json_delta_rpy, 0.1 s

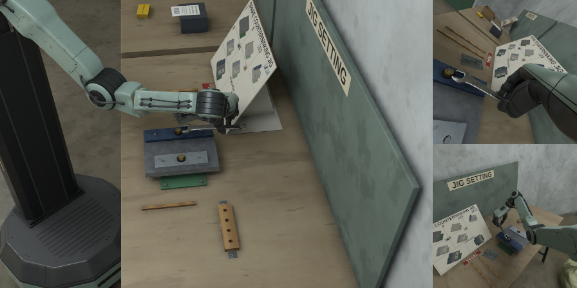R 605 335 111, 3 18 -98, -55 82 14, 11, tips 19 40 148, 31 70 150, 7 70 150, -14 52 68. Base. Camera 1446 -551 1223, -50 51 -70, 71 70 0

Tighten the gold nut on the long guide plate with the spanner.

{"arm": {"position": {"x": -2.0, "y": 0.6, "z": -2.3}, "rotation": {"roll": -0.2, "pitch": 0.2, "yaw": 0.6}, "grip": 0.00}}
